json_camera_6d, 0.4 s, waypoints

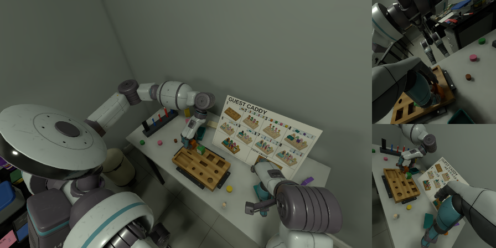R 250 220 568, 12 65 75, 10 -76 65, 119, tips 21 -14 152, 30 130 154, 6 130 155. L 28 97 918, 11 64 76, 61 -65 45, 29, tips 21 -30 153, 33 -79 155, 9 -80 154. Camera 1634, -13 -65 -74
{"right": {"position": [0.250, 0.220, 0.568], "rotation": [-0.987, 0.006, 0.160, 0.101, -0.756, 0.647], "gripper": 0.119, "thumb": [0.021, -0.014, 0.152], "index": [0.030, 0.130, 0.154], "middle": [0.006, 0.130, 0.155]}, "left": {"position": [0.028, 0.097, 0.918], "rotation": [-0.783, -0.414, 0.463, 0.611, -0.649, 0.453], "gripper": 0.029, "thumb": [0.021, -0.030, 0.153], "index": [0.033, -0.079, 0.155], "middle": [0.009, -0.080, 0.154]}}

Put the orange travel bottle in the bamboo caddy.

{"right": {"position": [0.250, 0.220, 0.568], "rotation": [-0.987, 0.006, 0.160, 0.101, -0.756, 0.647], "gripper": 0.119, "thumb": [0.021, -0.014, 0.152], "index": [0.030, 0.130, 0.154], "middle": [0.006, 0.130, 0.155]}, "left": {"position": [0.029, 0.101, 0.923], "rotation": [-0.783, -0.414, 0.464, 0.611, -0.650, 0.452], "gripper": 0.014, "thumb": [0.022, -0.035, 0.152], "index": [0.033, -0.076, 0.155], "middle": [0.009, -0.077, 0.154]}}
